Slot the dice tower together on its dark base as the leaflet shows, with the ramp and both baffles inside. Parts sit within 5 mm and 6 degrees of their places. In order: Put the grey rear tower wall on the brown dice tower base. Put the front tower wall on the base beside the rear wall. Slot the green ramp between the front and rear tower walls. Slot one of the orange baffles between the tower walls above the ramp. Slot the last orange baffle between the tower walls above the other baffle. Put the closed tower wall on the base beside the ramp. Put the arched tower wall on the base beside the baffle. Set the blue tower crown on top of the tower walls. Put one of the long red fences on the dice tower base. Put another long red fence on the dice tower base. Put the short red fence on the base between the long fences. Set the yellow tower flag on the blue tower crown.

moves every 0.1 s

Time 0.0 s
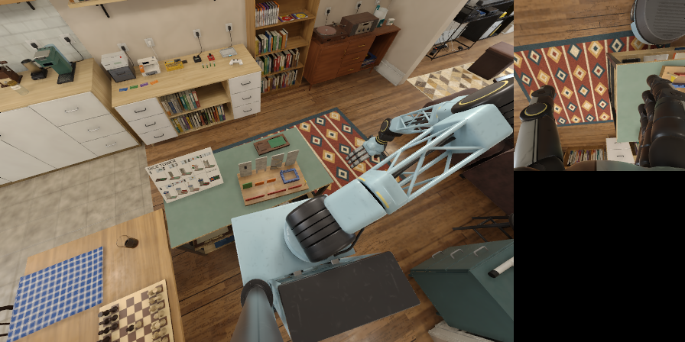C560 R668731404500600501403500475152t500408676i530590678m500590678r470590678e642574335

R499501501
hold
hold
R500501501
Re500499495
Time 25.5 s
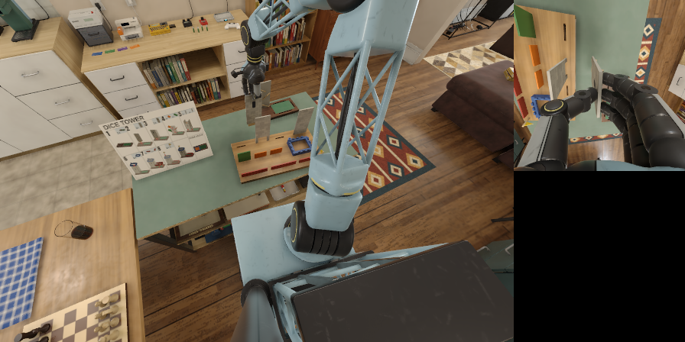C560 R496643441496599511466488593000t500486674i530509678m500509677r470509677e543517346

R540506550501498500500
R538508549501498500500
R533510545500498500500
R526512538
R517513526501499500500e511513514
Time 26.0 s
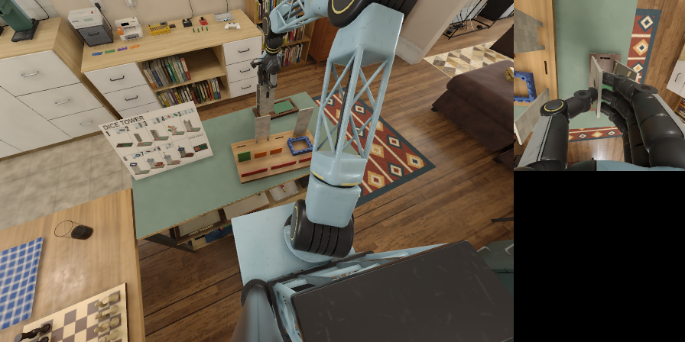C561 R517648467495599510463489592000t500486674i530509678m500509677r470509677e552529361

R508511515e508507507
R502507507
hold
hold
hold
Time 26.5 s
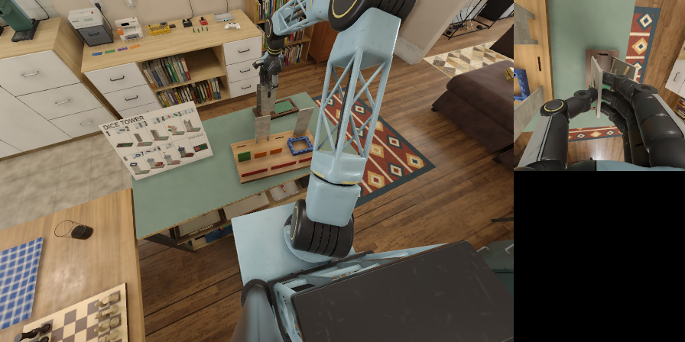C560 R518650469495599511462488592000t500486674i530509678m500509677r470509677e553532364

hold
hold
hold
hold
hold
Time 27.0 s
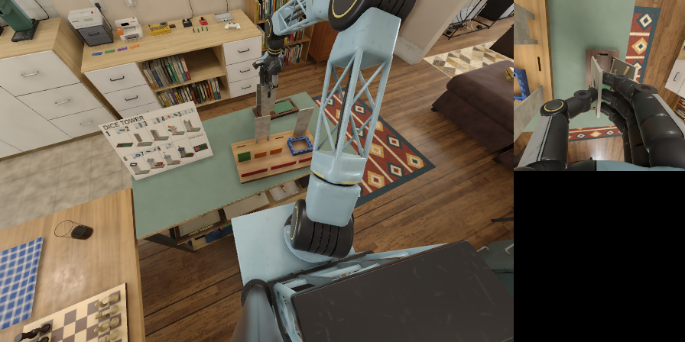C560 R518650469495599512462487592000t500486674i530509678m500509677r470509677e553532364

R500505500501500500500
R500508499502500500500
R500507499
hold
hold
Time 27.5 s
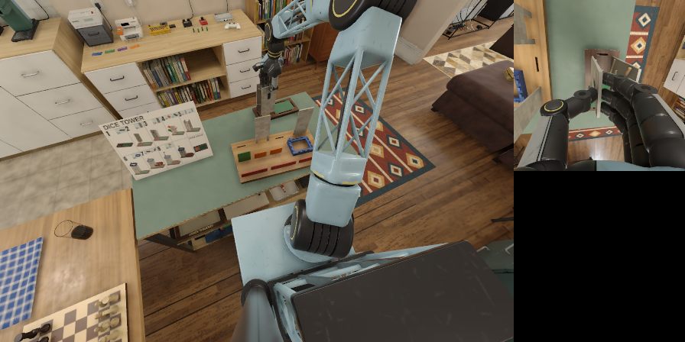C561 R518652469495599513462486592000t500486674i530509678m500509677r470509677e553532363

hold
R500501501
hold
hold
hold
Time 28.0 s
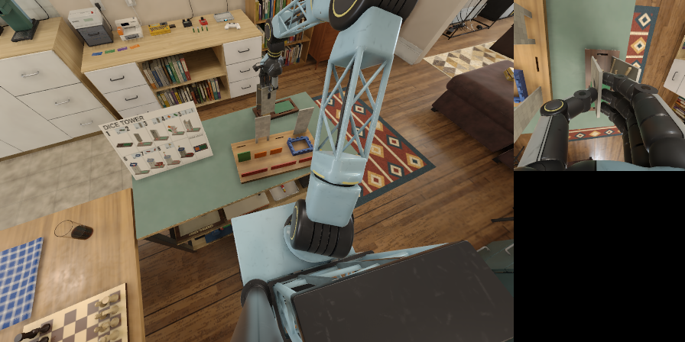C560 R518652469495599513462486592000t500486674i530509678m500509677r470509677e553532363

hold
R500502502
R500504502
R500505502
R499506501t500527486i500484492m500485493
